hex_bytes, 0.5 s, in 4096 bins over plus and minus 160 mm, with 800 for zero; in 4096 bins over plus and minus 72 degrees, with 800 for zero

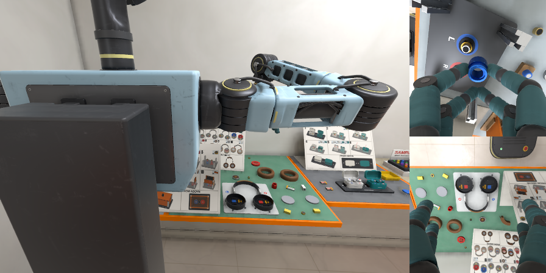R 198 211 664, 0 100 0, -100 0 3, 112, tips 19 -66 131, 19 66 131, -19 66 131, -19 -66 131. L -482 515 767, 10 99 3, -30 1 95, 19, tips 18 18 130, 19 -18 131, -19 -5 130, -19 5 130. Base. Camera 590, 0 35 94, 100 0 0

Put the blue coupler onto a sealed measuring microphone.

80080080080080080000080080080080080080080080080080080080085375988C82280E918F5D800800800800800800800800800800800800800800800
